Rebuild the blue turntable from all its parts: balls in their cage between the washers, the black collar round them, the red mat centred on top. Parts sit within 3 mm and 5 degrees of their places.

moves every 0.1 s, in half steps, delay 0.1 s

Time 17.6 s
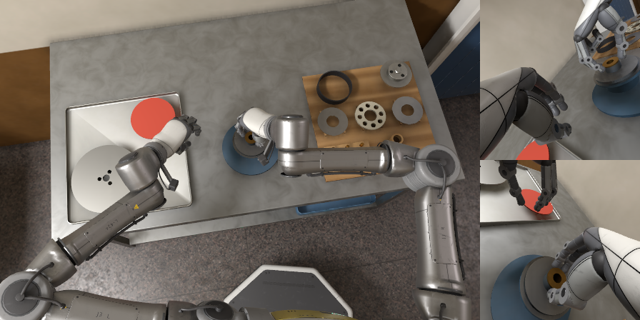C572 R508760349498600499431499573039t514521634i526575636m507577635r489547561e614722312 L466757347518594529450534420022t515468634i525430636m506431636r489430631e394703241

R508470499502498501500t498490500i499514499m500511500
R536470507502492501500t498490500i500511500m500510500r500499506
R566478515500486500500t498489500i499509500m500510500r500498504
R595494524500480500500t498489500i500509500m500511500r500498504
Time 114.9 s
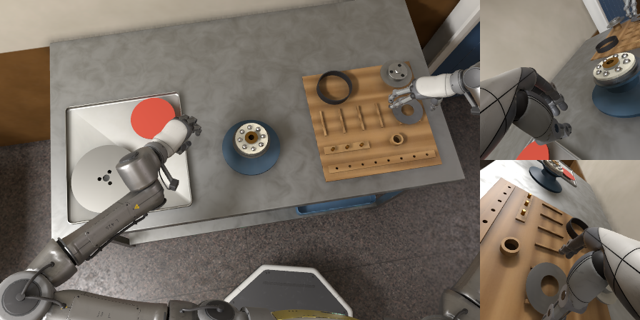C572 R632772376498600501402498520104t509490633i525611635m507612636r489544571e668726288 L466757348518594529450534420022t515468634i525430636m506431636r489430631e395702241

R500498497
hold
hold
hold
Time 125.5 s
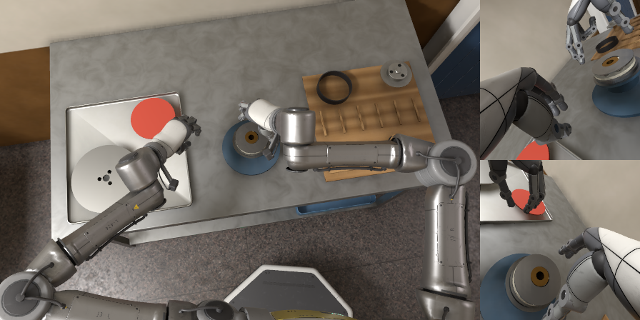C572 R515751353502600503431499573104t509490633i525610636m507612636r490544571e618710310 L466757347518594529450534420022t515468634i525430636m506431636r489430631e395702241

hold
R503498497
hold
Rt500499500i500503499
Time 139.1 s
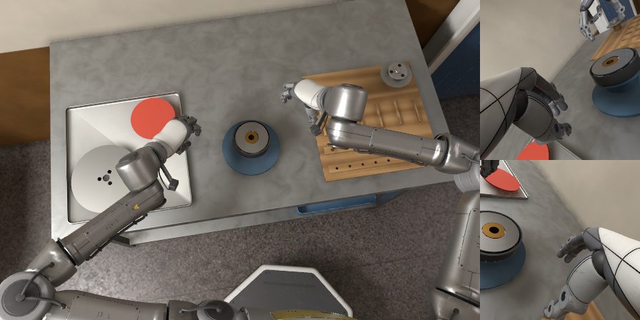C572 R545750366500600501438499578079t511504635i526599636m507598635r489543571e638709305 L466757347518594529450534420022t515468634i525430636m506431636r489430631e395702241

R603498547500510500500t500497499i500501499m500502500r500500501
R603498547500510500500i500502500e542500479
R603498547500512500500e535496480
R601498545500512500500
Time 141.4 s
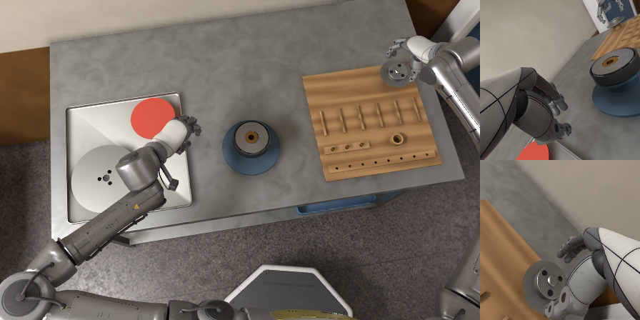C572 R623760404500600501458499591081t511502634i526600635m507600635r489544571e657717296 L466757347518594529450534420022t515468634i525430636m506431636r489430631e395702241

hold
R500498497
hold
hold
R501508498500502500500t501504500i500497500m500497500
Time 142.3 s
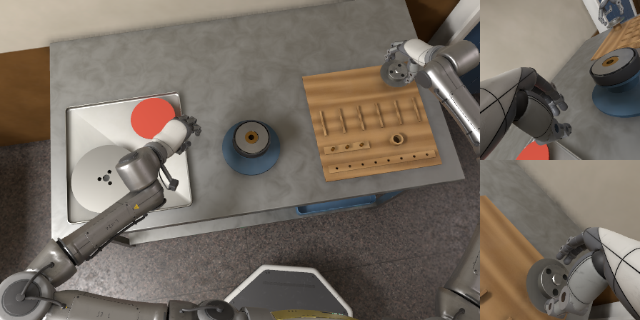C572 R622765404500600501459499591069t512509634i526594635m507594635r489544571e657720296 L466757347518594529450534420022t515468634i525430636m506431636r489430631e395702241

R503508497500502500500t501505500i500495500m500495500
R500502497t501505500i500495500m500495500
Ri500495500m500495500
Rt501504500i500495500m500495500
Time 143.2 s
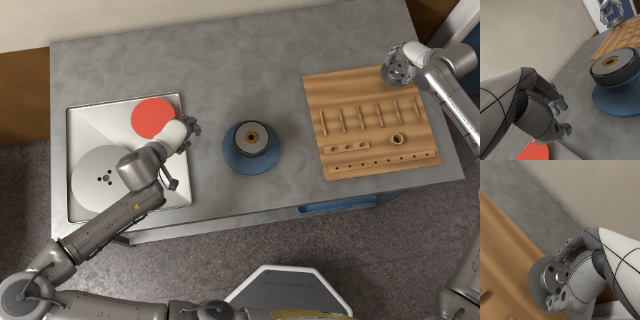C572 R622767404500600501460499592056t512513634i526584636m507586635r489544571e657720296 L466757347518594529450534420022t515468634i525430636m506431636r489430631e395702241

R503482497t503532494i499486498m499485497r500500497
R501462498t502530493m499485496r500500497
R500434497t502530493i498483497m500482495r500500497e488466508
R492416493500498500500t502530493r500500497e486454504
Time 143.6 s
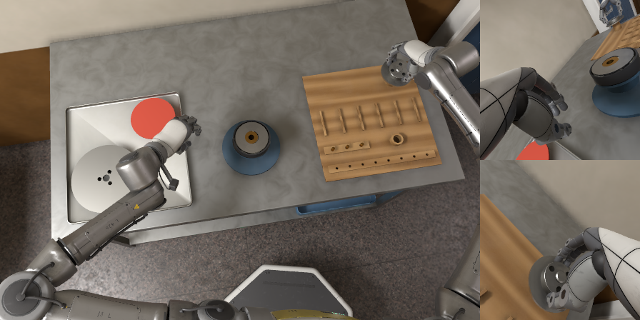C572 R622762404500600501460499592051t513517634i526584635m507586635r489544567e657717296 L466757348518594529450534420022t515468634i525430636m506431636r489430631e395702241

R466412481500494500500t502530493r500500497
R438424467500492500500t502531493r500501497
R416448456500490500500t502531493r500501497
R406468450500488500500t502531493r500501497
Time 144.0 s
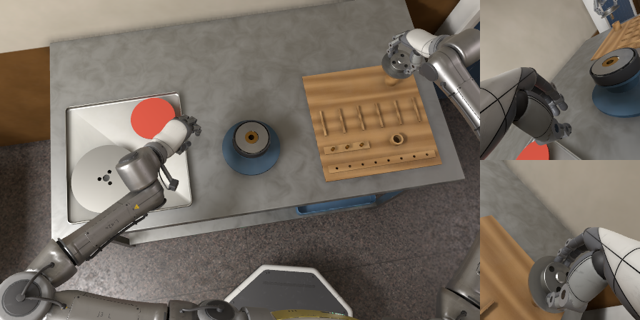C572 R614746400500600501457499590051t513517634i526583635m507585635r489544563e657709295 L466757347518594529450534420022t515468634i525430636m506431636r489430631e395702241

R400484448500486500500t502531493r500501498
R399490449499486502500t502531493m499483496r500501498e488490505
R397494448499486502500t502531493r500501499
R397494448499486502500t502531493r500501499
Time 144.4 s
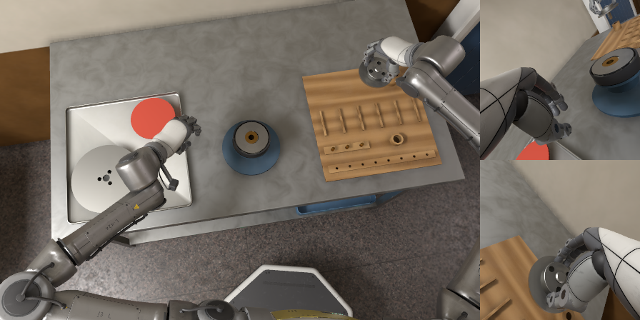C572 R593743390500600501448499586051t513517634i526583635m507585635r489546561e655707295 L466757348518594529450534420022t515468634i525430636m506431636r489430631e395702241

R397494448499484502500t502531492
R399494449500484503500t502531492
R400494448502484501500t502531492
R400494448500484500500t502531492e462492520
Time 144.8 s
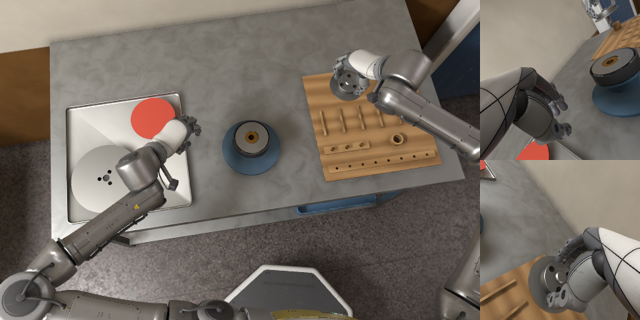C572 R571743379499600502439498579051t513517634i526583635m506585636r489546560e650707299 L466757347518594529450534420022t515468634i525430636m506431636r489430631e395702241

R400494448499484502500t501531493e458490521
R400494448499484502500t501531493
R400494448500486500500t501531493
R400494448500486500500t501531492
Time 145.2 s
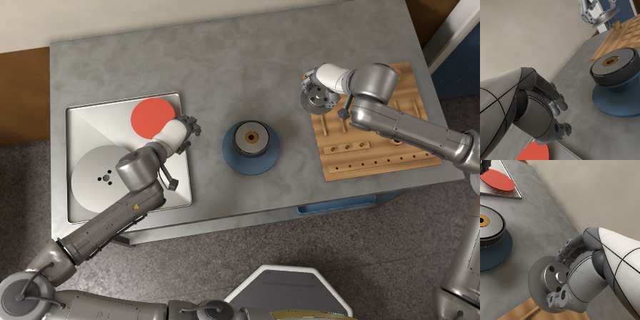C572 R550742369499600501431499572051t513517634i526583635m506585636r489547560e641705303 L466757347518594529450534420022t515468634i525430636m506431636r489430631e395702241

R400494448499486502500t501531492
R401492449499486502500t501531492m500484495
R400494448502488501500t501531492e430490519
R401494449502488501500t501531493
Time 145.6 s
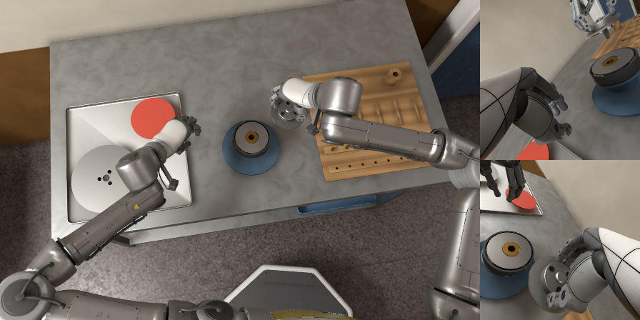C572 R531742359500600500425499566051t513517634i526583635m506585636r489547560e631704306 L466757347518594529450534420022t515468634i525430636m506431636r489430631e395702241

R410498454500490500500t501531493
R425504461499492502500t501531493
R451516474t501531493
R476520485t501531493
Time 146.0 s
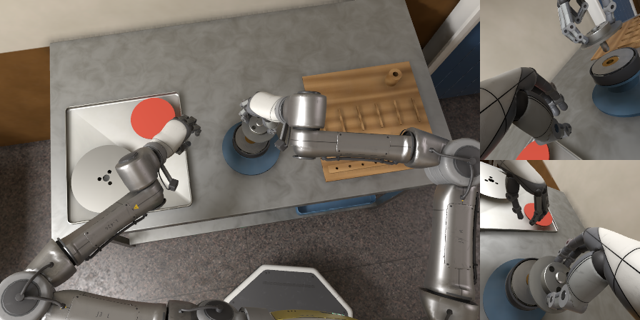C572 R510742349499600500420499560051t513517634i526583635m506585635r489547560e616703310 L465757347518594529450534420022t515468634i525430636m506431636r489430631e395702241

R494514492502500501500t500531493
Rt500531493
Rt500531493
Rt500532493
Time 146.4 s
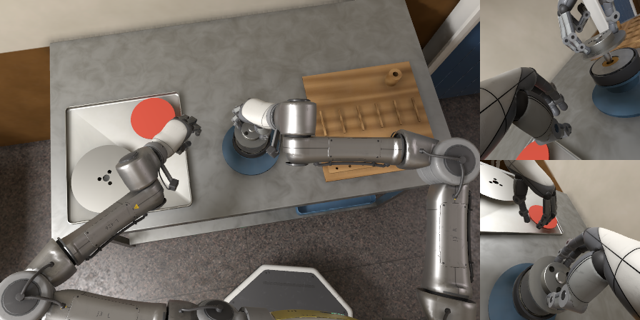C572 R508745348499600501420499560051t513516634i526583635m506585635r489547560e615705310 L466757347518594529450534420022t515468634i525430636m506431636r489430631e395702241

Rt500532493
R501498498t500532493
R501500498501498498500t500532492
Rt500532492
R501500498t500532492
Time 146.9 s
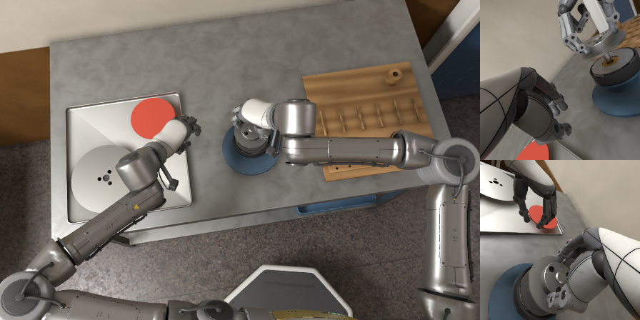C572 R508746349500600501419499559051t513516634i526583635m506585635r489547560e615705310 L466757347518594529450534420022t515468634i525430636m506431636r489430631e395702241

R503504497t500532492m501484496
R503510497t500532492
R503514497t500531492m500484496
R500518497t500531492
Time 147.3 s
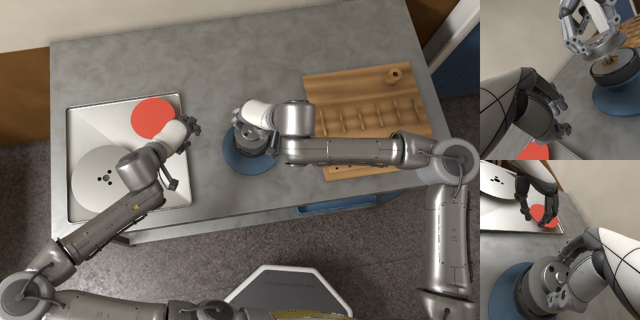C572 R508748349500600501419499559051t513517634i526583635m508585635r489547560e615706310 L466757347518594529450534420022t515468634i525430636m506431636r489430631e395702241

R500522497t500531492
R503522497t500531493
R503520497t499531493
R503516497t499531493
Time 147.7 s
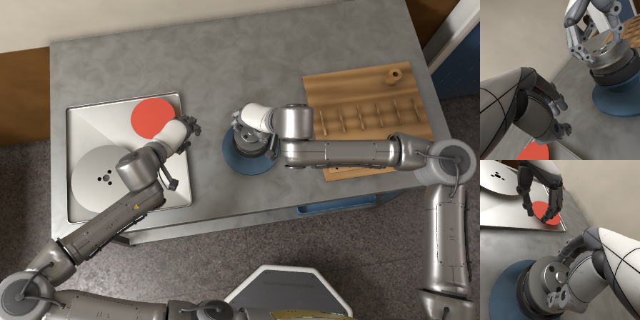C572 R508753348500600501419499559051t513517634i526583635m507585635r489547560e615710311 L466757347518594529450534420022t515468634i525430636m506431636r489430631e395702241

R503512497t499531493
R501508498t499531493e497502500
R501504498t499531492
Rt499532492
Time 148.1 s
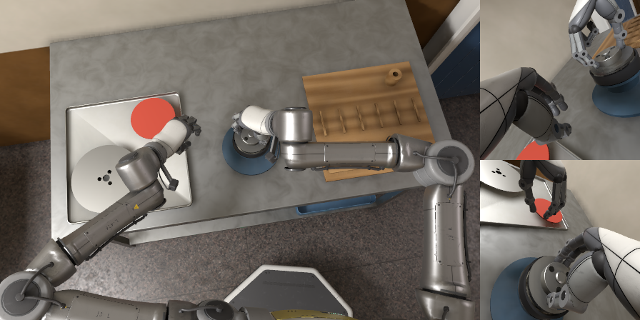C572 R508756348500600501419499559051t513516634i526583635m507585635r489547560e615711311 L466757347518594529450534420022t515468634i525430636m506431636r489430631e395702241

Rt499532493
Rt499531493
Rt499531493
Rt499531492
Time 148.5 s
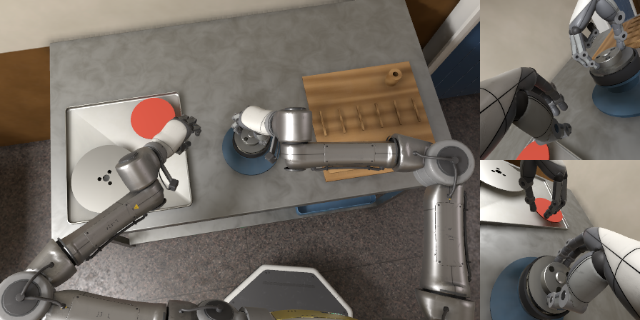C572 R508756348500600501419499559051t513516634i526583635m507585635r489547560e615711311 L466757347518594529450534420022t515468634i525430636m506431636r489430631e395702241

R504496498t499532492
Rt499532492
Rt499531493
Rt499531493
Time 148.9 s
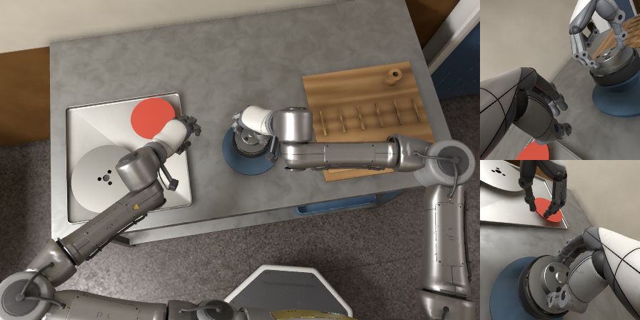C572 R508756349500600501419499559051t513517634i526583635m507585635r489547560e616711311 L466757347518594529450534420022t515468634i525430636m506431636r489430631e395702241

Rt499531493
Rt499531492
Rt499516498i499492499m500492498
Rt500500501i500499500m500499500
Rt500499500i500501500m500501500
R503498497
Rt500501499i500501500m500501500
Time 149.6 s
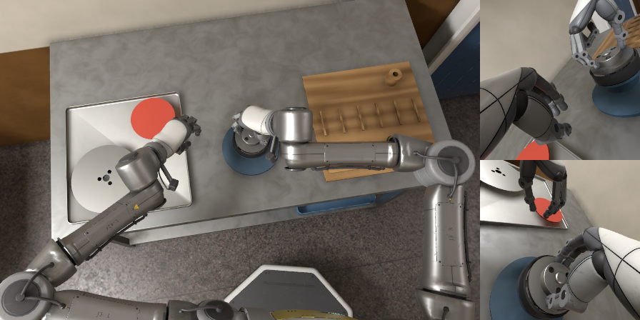C572 R508756349500600501419499559055t513514634i526584636m507586636r489547560e616711311 L466757347518594529450534420022t515468634i525430636m506431636r489430631e395702241

Rt500500499i500501500m500501500
R501498498t499496500i500505500m500505500r500500501
Rt499493500i499509500m500509500r500498505
Rt499491500i499510500m500510500r500497507
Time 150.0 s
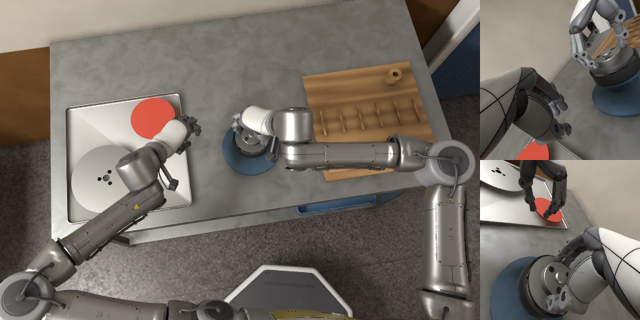C572 R508756349500600501419499559058t512513633i526586636m507588636r489547560e616711311 L466757347518594529450534420022t515468634i525430636m506431636r489430631e395702241

Rt499495500m500505500r500497507
Rm500501500r500499506
Rr500500504
R503490497t500501500
